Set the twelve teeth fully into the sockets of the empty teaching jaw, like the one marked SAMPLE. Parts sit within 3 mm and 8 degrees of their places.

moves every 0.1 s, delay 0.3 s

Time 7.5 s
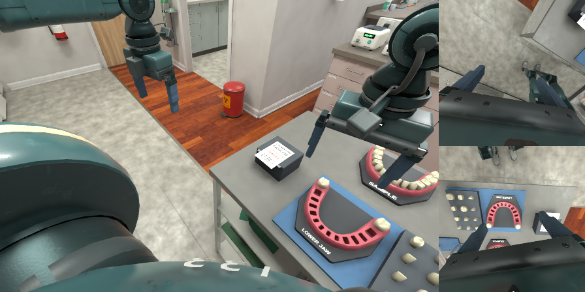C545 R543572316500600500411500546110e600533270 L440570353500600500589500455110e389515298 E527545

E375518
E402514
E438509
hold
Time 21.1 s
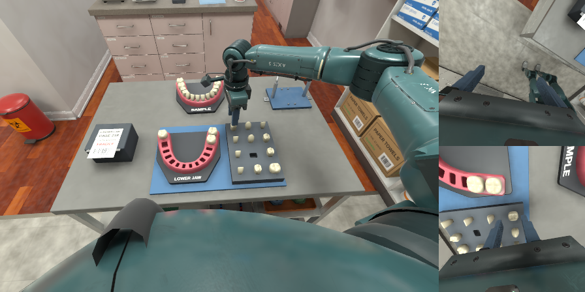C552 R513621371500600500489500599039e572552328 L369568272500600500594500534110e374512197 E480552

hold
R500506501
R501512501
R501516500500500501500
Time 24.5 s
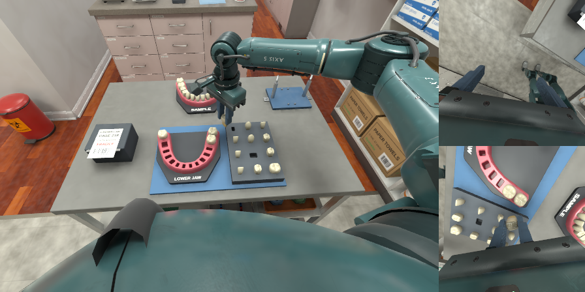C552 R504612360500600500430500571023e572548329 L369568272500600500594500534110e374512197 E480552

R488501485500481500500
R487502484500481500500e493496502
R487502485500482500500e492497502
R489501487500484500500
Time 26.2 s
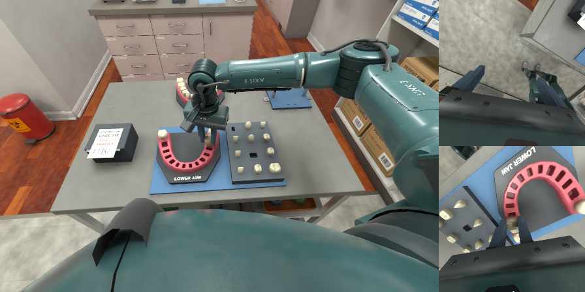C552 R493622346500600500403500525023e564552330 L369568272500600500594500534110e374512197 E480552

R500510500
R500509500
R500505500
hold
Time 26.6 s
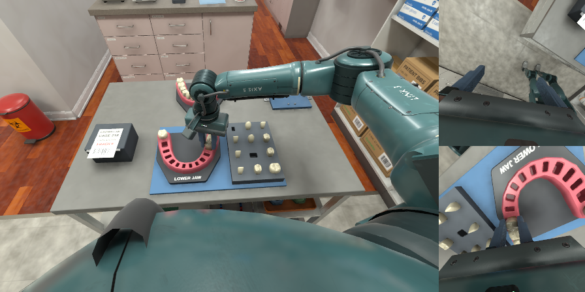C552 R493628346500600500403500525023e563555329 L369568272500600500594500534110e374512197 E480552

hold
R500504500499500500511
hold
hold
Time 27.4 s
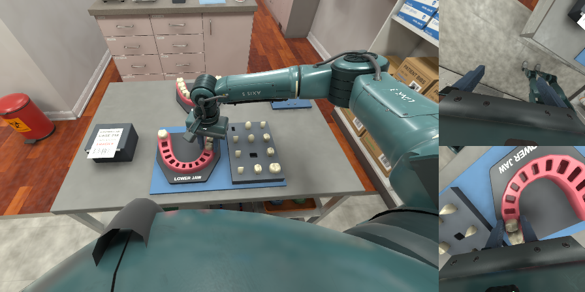C552 R493629346500600500403500525034e563555329 L369568272500600500594500534110e374512197 E480552

R500492500
R500483500
R501476500500501500500
R504474498500504500500
R510478496500510500500
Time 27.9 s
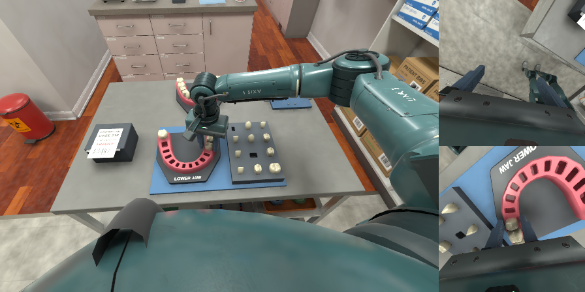C552 R493624346500600500403500525034e564554329 L369568272500600500594500534110e374512197 E480552

R515485492500516499500
R519492490500519499500
R520497490500519500503
R521500490500519500500
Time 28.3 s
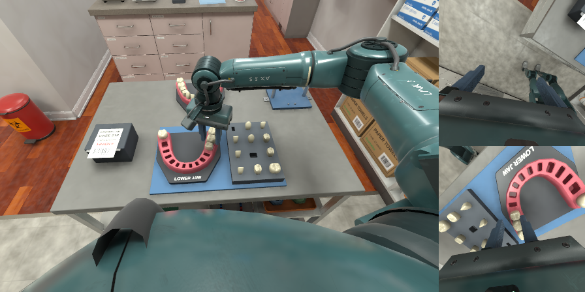C552 R497616344500600500408500538034e569550329 L369568272500600500594500534110e374512197 E480552

R521500490500518500500
R522501489500518500500
R521501489500519500500
R521501489500519500500
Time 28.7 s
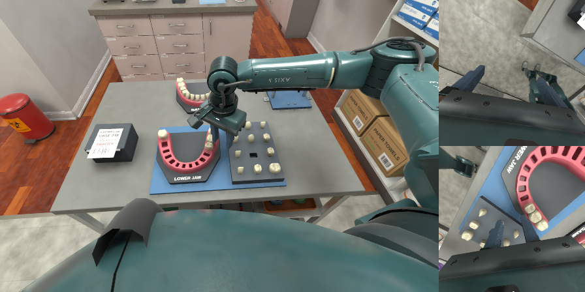C552 R507616339500600500424500565037e578549326 L369568272500600500594500534110e374512197 E480552

R521501490500519500500
R521501490499519499503
R521501490499518499500
R521502489500518500500
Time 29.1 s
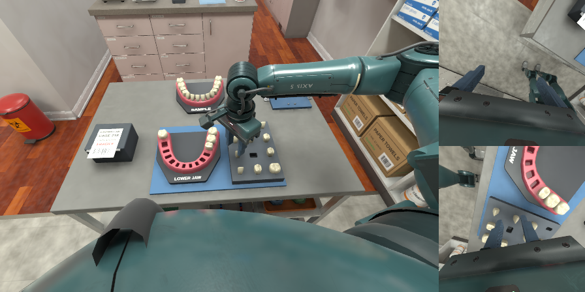C552 R515616335500600501443499582037e588550322 L369568272500600500594500534110e374512197 E480552

R521503489500518500500
R520506490500518500500
R518510492500518500500e515498489
R512513494500516500500
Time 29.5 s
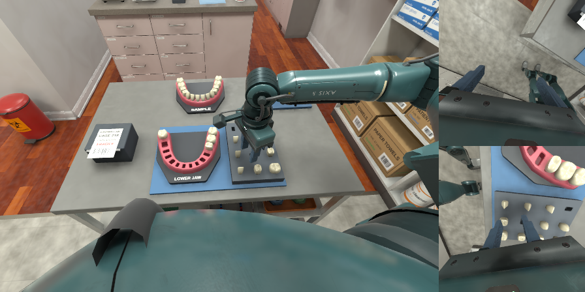C552 R524617330500600500467500595040e596550317 L369568272500600500594500534110e374512197 E480552

R507512497500513500500
R503508498500508500500
hold
hold
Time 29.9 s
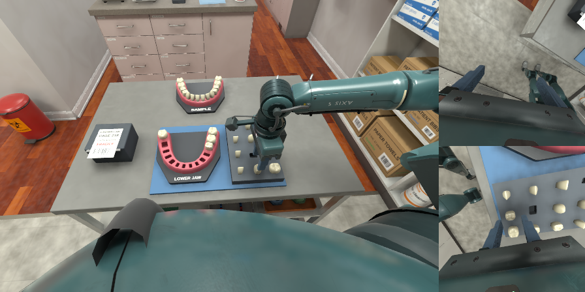C552 R529622328500600500491500600040e601550313 L369568272500600500594500534110e374512197 E480552

hold
R499506500
R498512499
R498516499
R499516500
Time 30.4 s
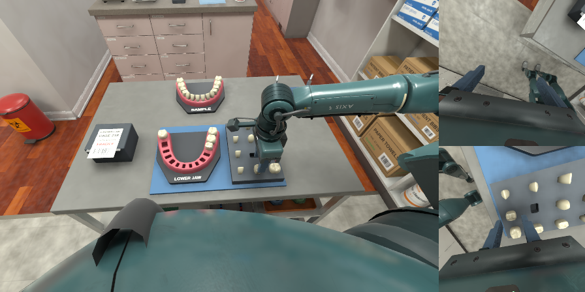C552 R530622327500600500494500600040e601551313 L369568272500600500594500534110e374512197 E480552

R500514500
R500510500
R500505500
hold
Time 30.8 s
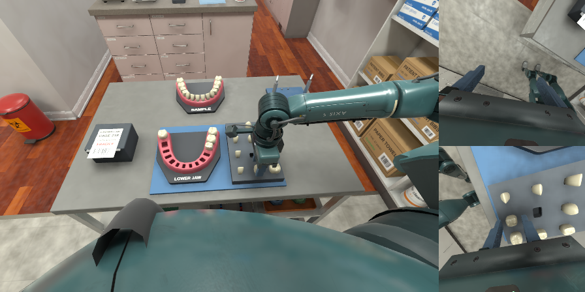C552 R529630327500600500494500600040e600553314 L369568272500600500594500534110e374512197 E480552

R500500500
R500500500500499500460
hold
hold
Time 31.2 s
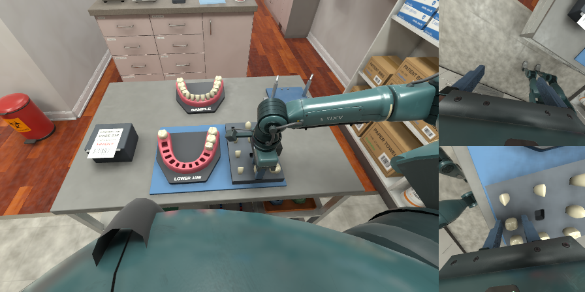C552 R529631327500600500493500600040e599554314 L369568272500600500594500534110e374512197 E480552

hold
hold
hold
hold
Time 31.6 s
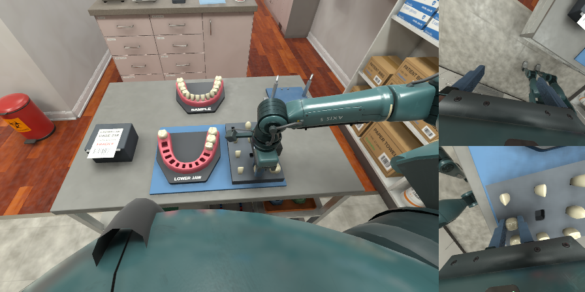C552 R529631327500600500493500600023e599554314 L369568272500600500594500534110e374512197 E480552

hold
R500493500
R500484500
R500476500500498500500
R500472500499494500500
R497472501500488499500
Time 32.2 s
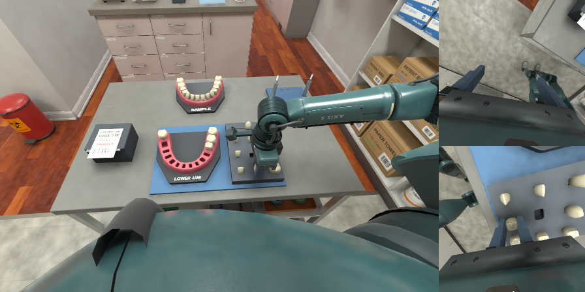C552 R529628327500600500493500600023e600553314 L369568272500600500594500534110e374512197 E480552

R492474503500483499500
R486479505500482500500
R481485507500482500500
R477492508500481500500
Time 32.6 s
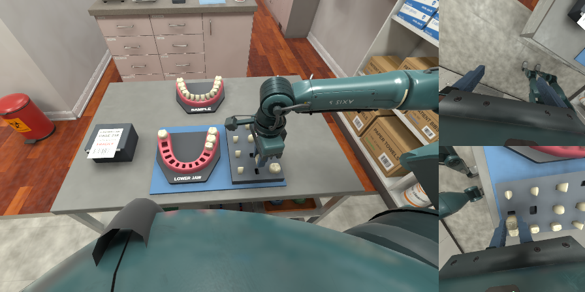C552 R527616328500600500476500597023e600549315 L369568272500600500594500534110e374512197 E480552

R474497509500482500500e475498516
R474500509500482500500e474498515
R474502509500482500500
R474502508500482501500
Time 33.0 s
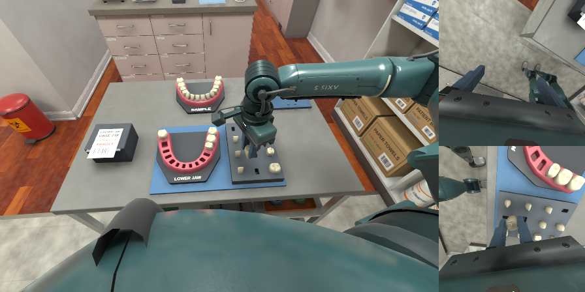C552 R518612331500600500451500587023e591547321 L369568272500600500594500534110e374512197 E480552

R475502508500482501500
R474501509500481500500
R474501509500481500500
R474501509500482500500
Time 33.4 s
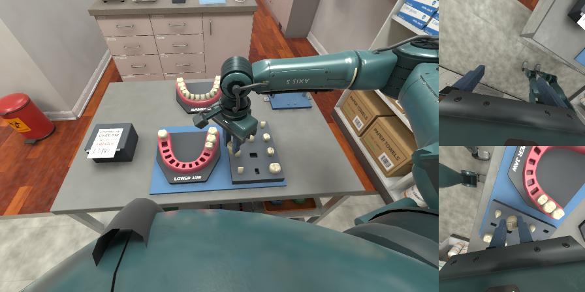C552 R507612335500600500429500570023e580548326 L369568272500600500594500534110e374512197 E480552

R475501509500483500500
R478501507500485500500
R484501506500488501500
R491501503500493501500
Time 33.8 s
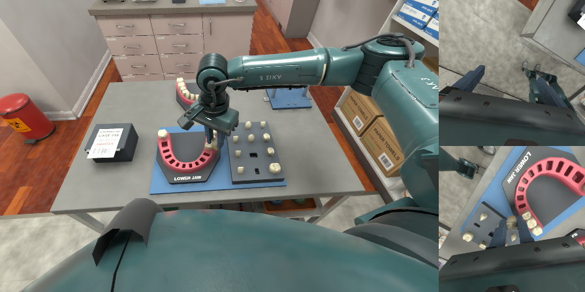C552 R495613339501600500412501548023e569549329 L369568272500600500594500534110e374512197 E480552

hold
hold
hold
R500506500
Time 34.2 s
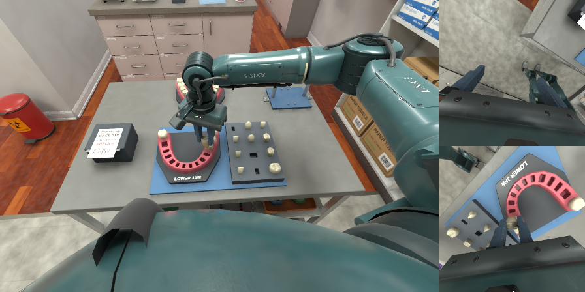C552 R491613341500600500407500537023e564549330 L369568272500600500594500534110e374512197 E480552

R500513500
R500519500
R500522501501501500500
R500519500
R500515500500500500500
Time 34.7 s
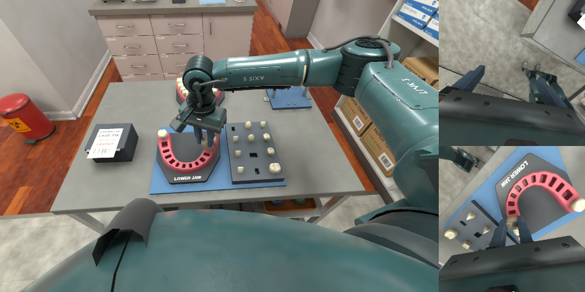C552 R491618341500600500407500537023e564551330 L369568272500600500594500534110e374512197 E480552

R500511500
R500511500
R499510500
R500509500
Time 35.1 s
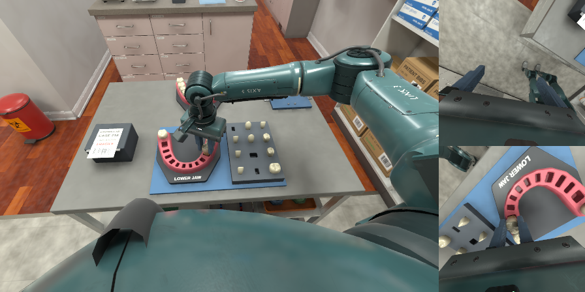C552 R491625341500600500407500538023e563555329 L369568272500600500594500534110e374512197 E480552

R500505500
hold
hold
R500503500500500500511
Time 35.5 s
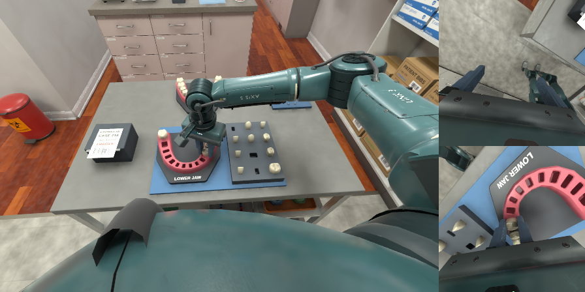C552 R491628341500600500407500538023e562556329 L369568272500600500594500534110e374512197 E480552

hold
hold
hold
R500500500
hold
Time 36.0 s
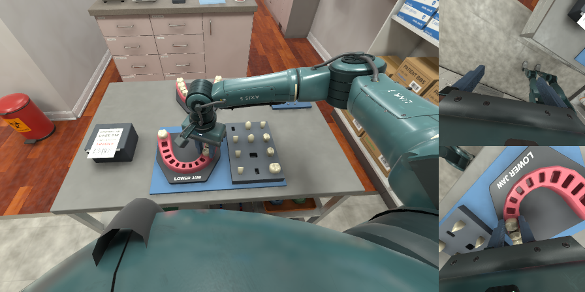C552 R491629341500600500407500538034e562556329 L369568272500600500594500534110e374512197 E480552

hold
hold
hold
hold
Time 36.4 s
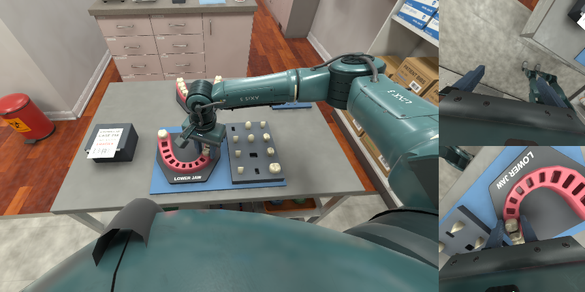C552 R491629341500600500407500538034e562556329 L369568272500600500594500534110e374512197 E480552

R500492500
R500484500
R502476501500502500500
R505473502500505500500
R511477505500510500500
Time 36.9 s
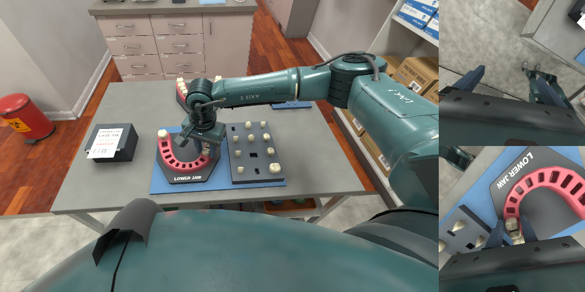C552 R491625341500600500408500538034e563555329 L369568272500600500594500534110e374512197 E480552

R517485508500516500500
R521493509500518500500
R523497510500519500500
R523500511500519500500
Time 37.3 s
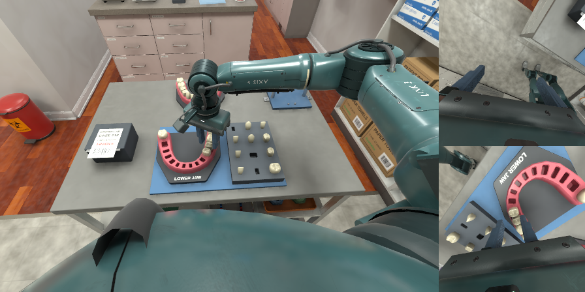C552 R495616343500600500414500551034e568550329 L369568272500600500594500534110e374512197 E480552

R523501511500518500500
R523501510500518500500
R523501510500519500503e515497495
R523501510499519499500e514497495
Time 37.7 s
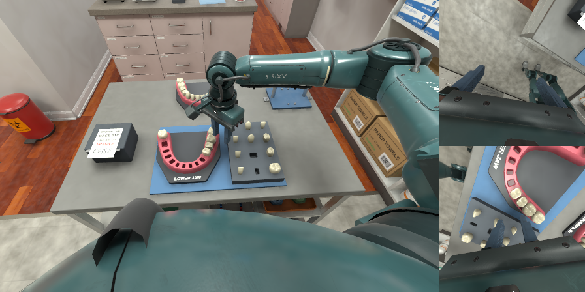C552 R507616348500600500434499575034e577550327 L369568272500600500594500534110e374512197 E480552

R523501511500519500500e515497494
R523502511500518500500
R523503511500518500500
R522506510500519500500
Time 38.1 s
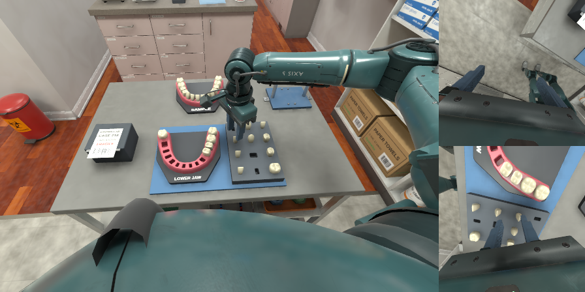C552 R515616352500600500455500590037e584549324 L369568272500600500594500534110e374512197 E480552

R520509509500518500500
R514512507500515500500
R508513504500512500500
R503508501500507500500
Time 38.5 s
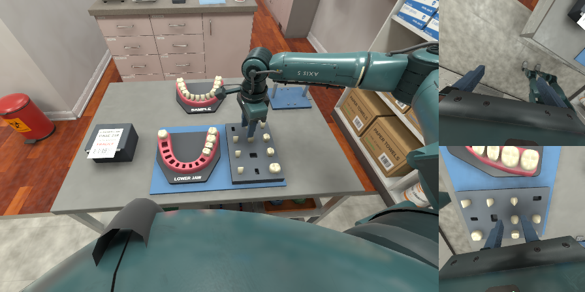C552 R525619356500600500481500598037e590550321 L369568272500600500594500534110e374512197 E480552

hold
R500500500
hold
R500501500
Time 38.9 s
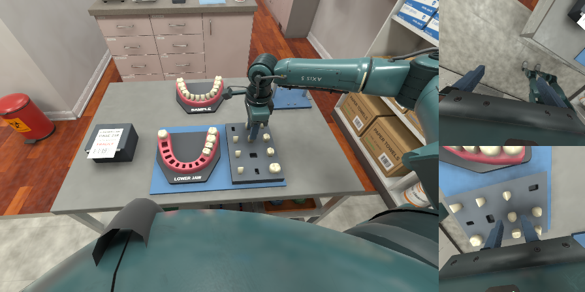C552 R527622357500600500493500600037e591551321 L369568272500600500594500534110e374512197 E480552

R500506500
R501511500
R501515500
R500517500
R500515500
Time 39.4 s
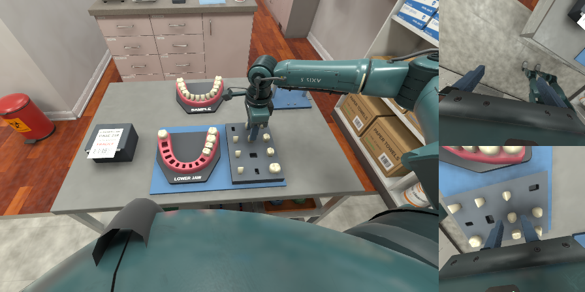C552 R527625357500600500493500600037e590552320 L369568272500600500594500534110e374512197 E480552

R500511500
hold
hold
R500500500500501500463
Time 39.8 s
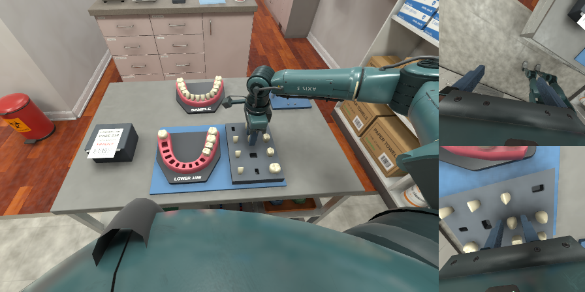C552 R528631357500600500493500600037e589554321 L369568272500600500594500534110e374512197 E480552

hold
hold
hold
hold
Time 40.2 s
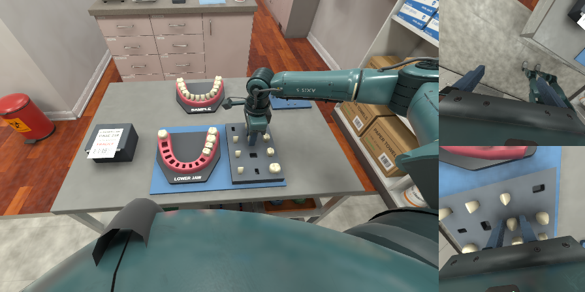C552 R528631357500600500494500600023e589555321 L369568272500600500594500534110e374512197 E480552

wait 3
R500492500
R500483500500499500500
R499473500500496500500
R497466498500492500500
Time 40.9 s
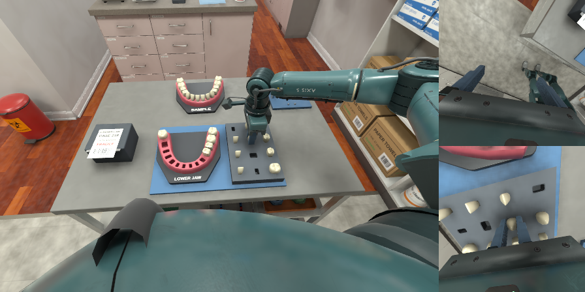C552 R528631357500600500494500600020e589554320 L369568272500600500594500534110e374512197 E480552

R490465494500487499500
R482470489500484499500
R472482485500482500500
R466493482500481500500e479497511
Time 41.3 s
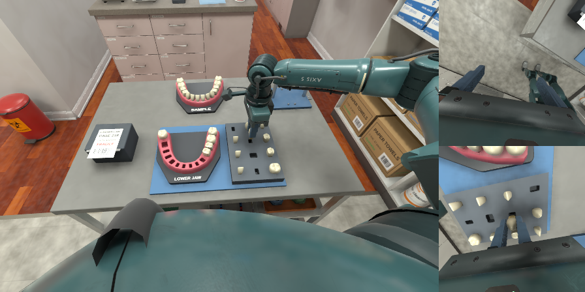C552 R526618356500600500485500599020e590549321 L369568272500600500594500534110e374512197 E480552

R464500480500481500500e474498512
R464502480500481500500e472501511
R464502480500482500500
R464503480499482500500
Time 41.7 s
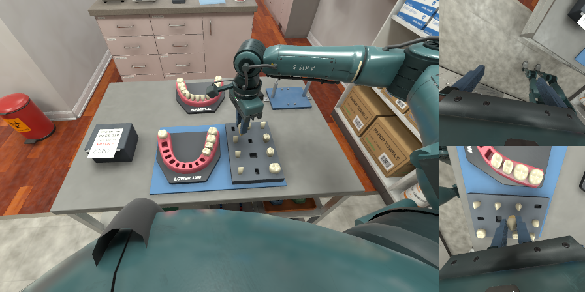C552 R514612350500600500459500591020e582547325 L369568272500600500594500534110e374512197 E480552

R465502481499482501500
R467502482500483501500
R474501486500487500500
R483501491500491500500
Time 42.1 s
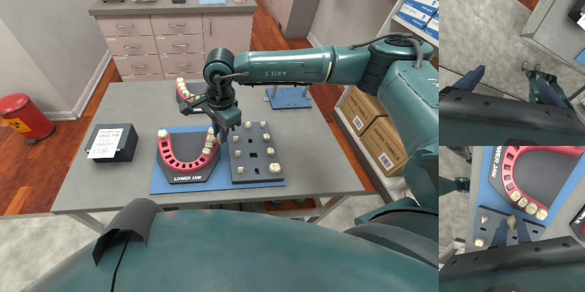C552 R498613341501600500435501576020e569549329 L369568272500600500594500534110e374512197 E480552

R492501496
R497501498
R500500500500500500500
hold
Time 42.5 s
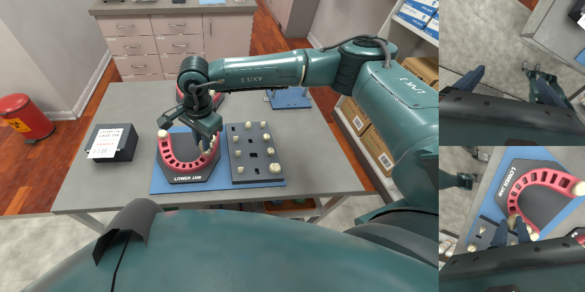C552 R488613336500600500423500564020e562550330 L369568272500600500594500534110e374512197 E480552

R500500500
R500506500
R500513500
R500519500
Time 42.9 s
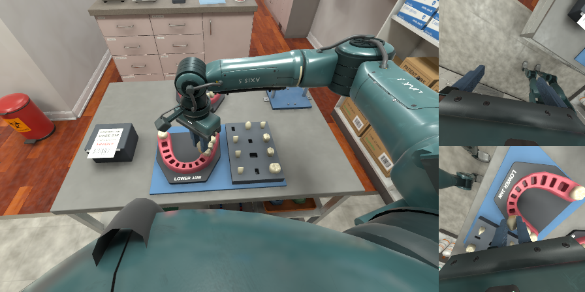C552 R488613336500600500423500563020e562550330 L369568272500600500594500534110e374512197 E480552

R500522500
R500519500
R500514501
R500512500
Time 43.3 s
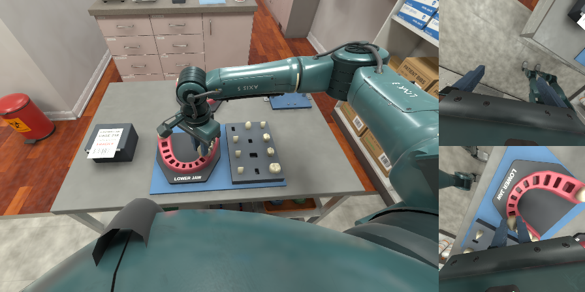C552 R488621335500600500423500563020e561553330 L369568272500600500594500534110e374512197 E480552

R500511500
R500510500
R500509500
hold
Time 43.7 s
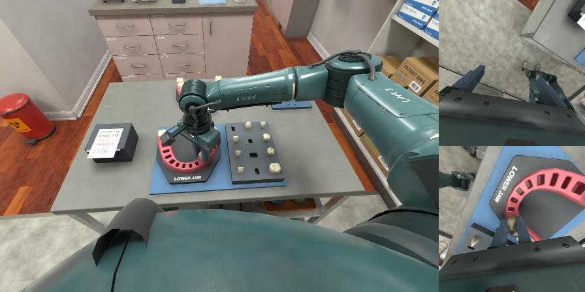C552 R488627336500600500423500563020e560556329 L369568272500600500594500534110e374512197 E480552

R500503500
hold
hold
R500503500500499500510
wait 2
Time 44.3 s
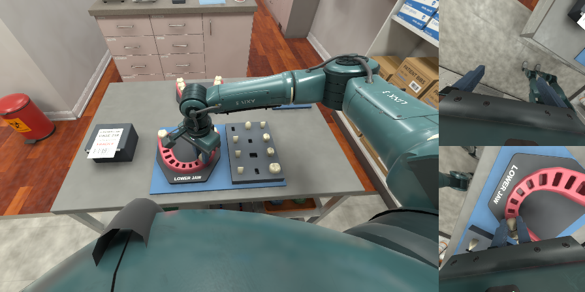C552 R488628336500600500423500564020e560557329 L369568272500600500594500534110e374512197 E480552

hold
hold
hold
hold
R500493500
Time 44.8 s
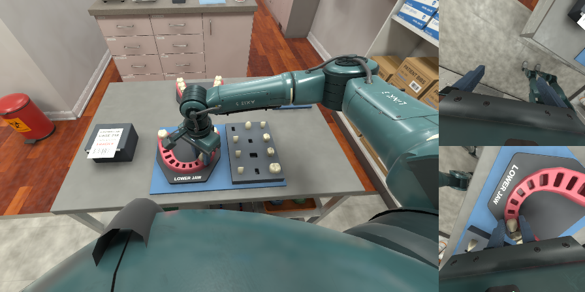C552 R488629336500600500422500563030e560557329 L369568272500600500594500534110e374512197 E480552

R500484500
R502476500500502500500
R504473501500505500500
R511477502500510500500
R519486504500515500500
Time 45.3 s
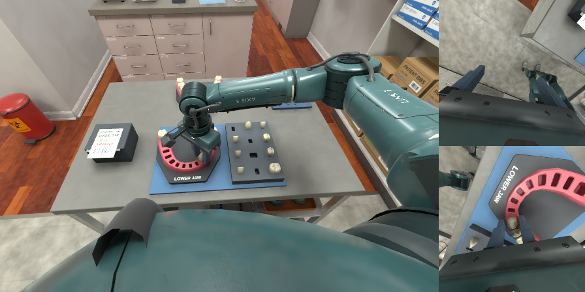C552 R488624336500600500422500563030e561554330 L369568272500600500594500534110e374512197 E480552

R523493505500518500500
R524498505500519500503
R525500505500519500500
R525501505500518500500
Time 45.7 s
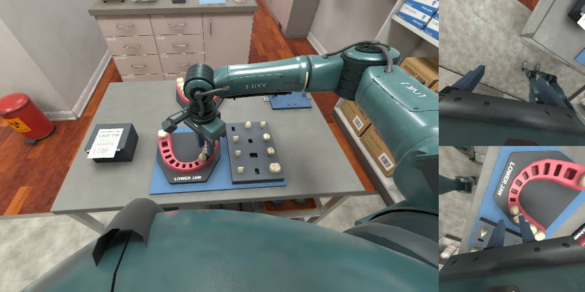C552 R494616337500600500435500576030e569551329 L369568272500600500594500534110e374512197 E480552

R525502505500518500500
R524504506500519500500
R523507505500519500500
R521510504500518499500
